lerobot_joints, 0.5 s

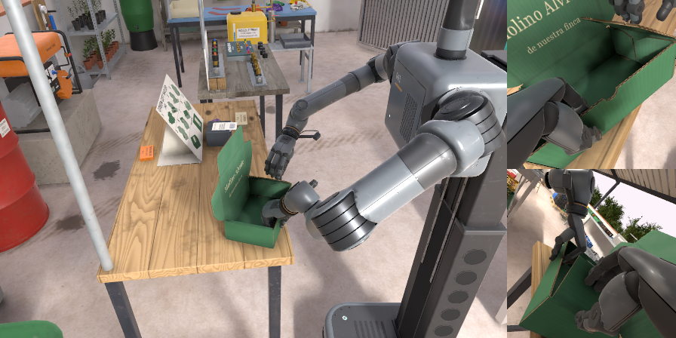R joints -13 69 -16 118 116 -33 -78, 425 -236 917, 26 31 -91, 35 85 39, 42, tips 17 18 124, 26 75 125, 6 76 124, -15 76 121. L joints 59 37 -107 103 5 -39 104, 429 -60 837, -13 -17 -98, -89 46 3, 0, tips 17 -38 123, 24 -53 125, 6 -51 124, -13 -47 120. Torso joints 772. Base. Camera 451 849 1655, 5 -83 -55, -100 -4 -3
{"right_j1.pos": -13.3, "right_j2.pos": 69.4, "right_j3.pos": -15.8, "right_j4.pos": 118.0, "right_j5.pos": 115.8, "right_j6.pos": -33.2, "right_j7.pos": -77.6, "right_grip.pos": 43, "right_thumb_x.pos": 16.9, "right_thumb_y.pos": 17.5, "right_thumb_z.pos": 123.6, "right_index_x.pos": 26.1, "right_index_y.pos": 75.4, "right_index_z.pos": 124.7, "right_middle_x.pos": 5.6, "right_middle_y.pos": 75.9, "right_middle_z.pos": 124.4, "right_ring_x.pos": -15.2, "right_ring_y.pos": 76.4, "right_ring_z.pos": 121.0, "left_j1.pos": 58.8, "left_j2.pos": 37.3, "left_j3.pos": -107.4, "left_j4.pos": 102.9, "left_j5.pos": 5.4, "left_j6.pos": -39.2, "left_j7.pos": 103.9, "left_grip.pos": 0, "left_thumb_x.pos": 17.3, "left_thumb_y.pos": -38.3, "left_thumb_z.pos": 122.8, "left_index_x.pos": 24.0, "left_index_y.pos": -53.0, "left_index_z.pos": 125.2, "left_middle_x.pos": 5.6, "left_middle_y.pos": -51.2, "left_middle_z.pos": 123.8, "left_ring_x.pos": -12.6, "left_ring_y.pos": -46.9, "left_ring_z.pos": 120.4, "t1.pos": 772.5, "forward.pos": 0.0, "left.pos": 0.0, "turn_left.pos": 0.0}

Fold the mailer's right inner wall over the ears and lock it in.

{"right_j1.pos": 4.6, "right_j2.pos": 70.9, "right_j3.pos": -33.4, "right_j4.pos": 114.5, "right_j5.pos": 98.1, "right_j6.pos": -37.3, "right_j7.pos": -60.6, "right_grip.pos": 46, "right_thumb_x.pos": 16.9, "right_thumb_y.pos": 16.8, "right_thumb_z.pos": 123.7, "right_index_x.pos": 26.9, "right_index_y.pos": 80.2, "right_index_z.pos": 125.3, "right_middle_x.pos": 5.6, "right_middle_y.pos": 75.4, "right_middle_z.pos": 124.4, "right_ring_x.pos": -15.5, "right_ring_y.pos": 76.3, "right_ring_z.pos": 121.0, "left_j1.pos": 58.7, "left_j2.pos": 36.9, "left_j3.pos": -107.6, "left_j4.pos": 102.5, "left_j5.pos": 5.6, "left_j6.pos": -39.1, "left_j7.pos": 103.8, "left_grip.pos": 0, "left_thumb_x.pos": 21.6, "left_thumb_y.pos": -68.1, "left_thumb_z.pos": 107.9, "left_index_x.pos": 22.0, "left_index_y.pos": -27.9, "left_index_z.pos": 112.2, "left_middle_x.pos": 5.6, "left_middle_y.pos": -49.8, "left_middle_z.pos": 123.3, "left_ring_x.pos": -12.2, "left_ring_y.pos": -43.5, "left_ring_z.pos": 119.2, "t1.pos": 772.2, "forward.pos": 0.1, "left.pos": 0.0, "turn_left.pos": 0.0}
